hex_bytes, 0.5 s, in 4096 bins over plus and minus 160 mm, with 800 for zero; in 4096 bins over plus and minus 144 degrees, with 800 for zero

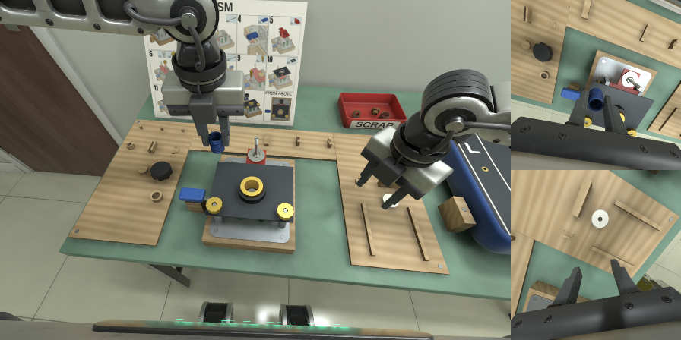R 234 382 216, -1 100 0, 56 0 -83, 50. L -72 304 283, 0 100 0, 100 0 0, 25. Base. Head 2 55. Camera 467, 0 82 57, 100 0 0

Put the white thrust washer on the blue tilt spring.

B1992A9D87FA7FF7E98C194BB597A4800800800FFF800800800800800
